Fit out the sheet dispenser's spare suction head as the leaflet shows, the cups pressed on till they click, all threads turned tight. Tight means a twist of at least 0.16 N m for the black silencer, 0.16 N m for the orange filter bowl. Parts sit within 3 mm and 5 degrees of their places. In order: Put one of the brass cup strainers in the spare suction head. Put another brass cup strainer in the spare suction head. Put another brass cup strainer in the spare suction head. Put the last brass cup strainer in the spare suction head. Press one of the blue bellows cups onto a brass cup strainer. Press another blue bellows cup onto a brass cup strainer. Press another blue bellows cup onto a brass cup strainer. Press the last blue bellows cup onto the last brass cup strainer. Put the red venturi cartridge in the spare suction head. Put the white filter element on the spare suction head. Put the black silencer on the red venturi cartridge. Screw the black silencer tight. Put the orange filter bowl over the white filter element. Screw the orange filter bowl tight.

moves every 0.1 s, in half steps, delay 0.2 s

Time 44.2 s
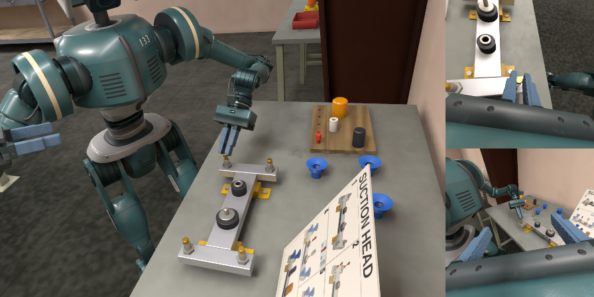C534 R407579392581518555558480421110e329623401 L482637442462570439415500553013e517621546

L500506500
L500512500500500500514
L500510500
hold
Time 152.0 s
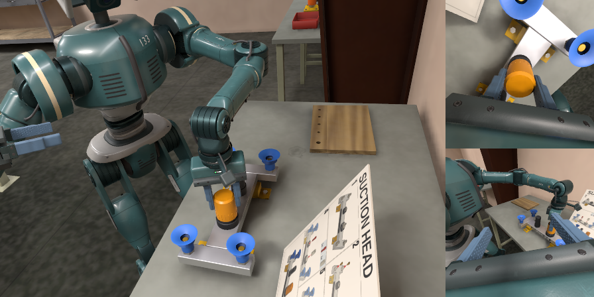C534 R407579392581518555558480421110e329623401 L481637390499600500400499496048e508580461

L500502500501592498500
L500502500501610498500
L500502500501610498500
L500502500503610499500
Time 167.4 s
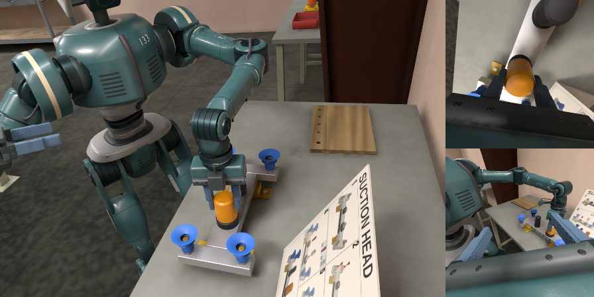C534 R407579392581518555558480421110e329622401 L481638390499600500599501486048e508579461

L499500502501500498511
L499500502501502498500
L500500500501498498500
L501500498501460498500
L502500501500418500500
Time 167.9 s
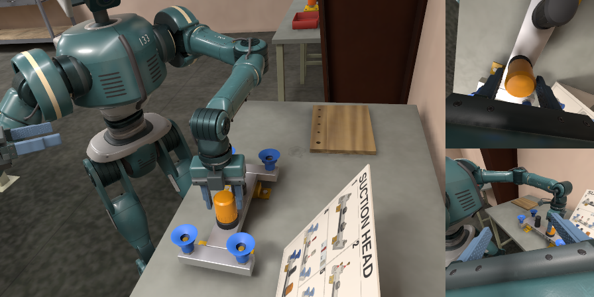C534 R407579392581518555558480421110e329622401 L481638391500600500599500486059e508579461

L502500501498396499500
L500500500498394499500
L498500499500392500500
L500500500500394500500
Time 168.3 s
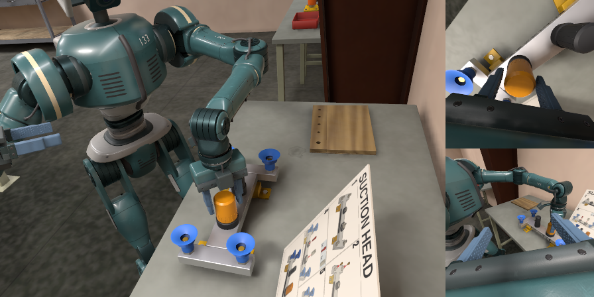C534 R407579392581518555558480421110e329622401 L481638390500600500590500544059e508579461

L500500500498394499500
L500500500498394499500
L500500500498394499500
L500500500498392499500
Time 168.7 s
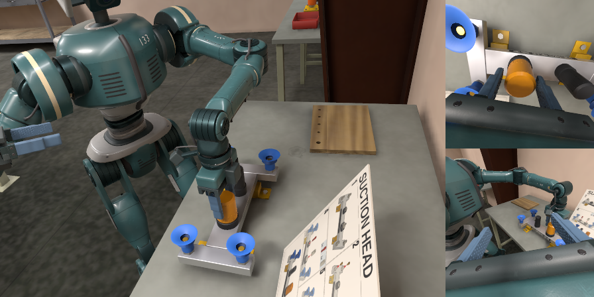C534 R407579392581518555558480421110e329622401 L481638390500600500541500591059e508579461

L500500500497394501500
L500500500499394502500
L500500500500396500500
L500500500498394499500
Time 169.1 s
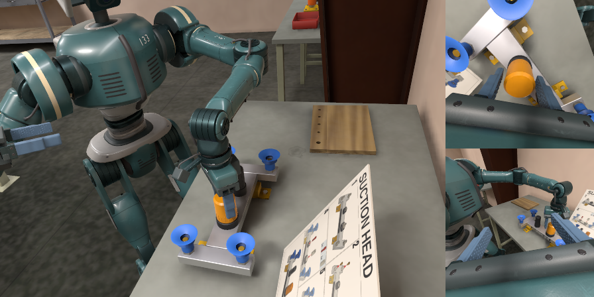C534 R407579392581518555558480421110e329622401 L481638390500600500455500589059e508579461

L500500500498394499500
L502500501500396500500
L500500500500394500500
L500500500498394499500
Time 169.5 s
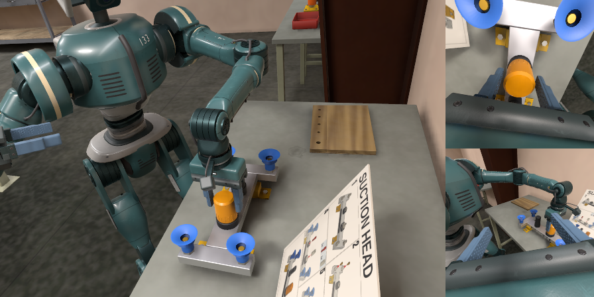C534 R407579392581518555558480421110e329622401 L481638390500600500405500531059e508579461

L500500500498392499500
L500500500500394500500
L500500500500394500500
L498500499498394499500
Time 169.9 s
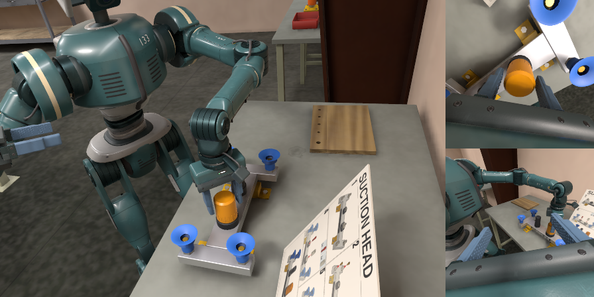C534 R407579392581518555558480421110e329622401 L481638390500600500411500454059e508580461

L500500500498396499500
L500500500500394500500
L500500500500392500500e499512502
L500500500498402499480
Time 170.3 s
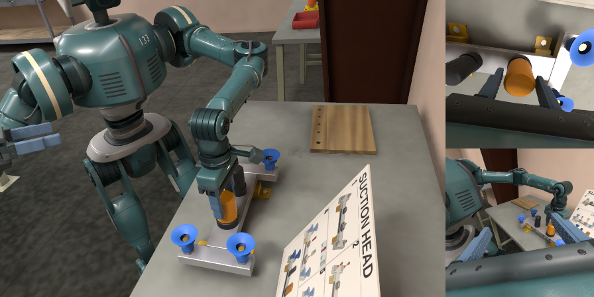C534 R407579392581518555558480421110e329622401 L481638390500600500470500405059e508580461

L502502501500442500500
L500500500500488500500
L500500500500542500500
L500500500502584501500
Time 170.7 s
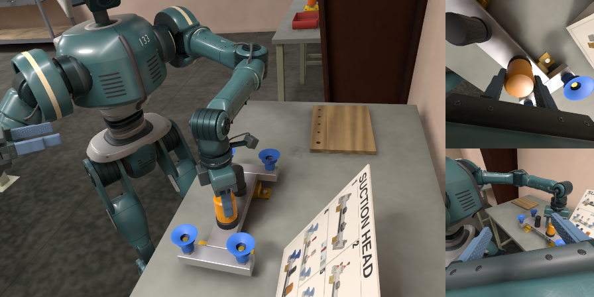C534 R407579392581518555558480421110e329623401 L481638390500600500524500403049e508582461

L500500500502602501500
L500500500502604501500
L500500500502606501500
L500500500503606499500
